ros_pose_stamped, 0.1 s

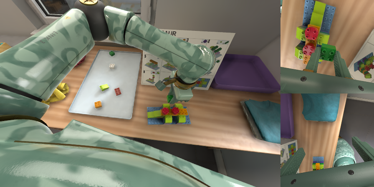R 417 -488 356, 0 0 -100, -85 -53 0, 110. L 401 -58 124, 0 1 -100, 94 35 0, 31. Base. Camera 176 20 507, 46 15 -87, 31 -95 0
right_pose: {position: {x: 0.4170, y: -0.4880, z: 0.3560}, orientation: {x: 0.876, y: -0.483, z: 0.001, w: 0.002}}
right_gripper: {position: 0.1100}
left_pose: {position: {x: 0.4014, y: -0.0578, z: 0.1238}, orientation: {x: -0.570, y: -0.821, z: -0.002, w: 0.002}}
left_gripper: {position: 0.0305}
base: {forward: 0.0000, left: 0.0000, turn_left: 0.000}

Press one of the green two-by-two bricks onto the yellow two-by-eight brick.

right_pose: {position: {x: 0.4168, y: -0.4878, z: 0.3561}, orientation: {x: 0.876, y: -0.483, z: 0.001, w: 0.001}}
left_pose: {position: {x: 0.3900, y: -0.1057, z: 0.1247}, orientation: {x: -0.576, y: -0.817, z: 0.001, w: -0.001}}
left_gripper: {position: 0.0000}
base: {forward: 0.0002, left: -0.0001, turn_left: 0.000}
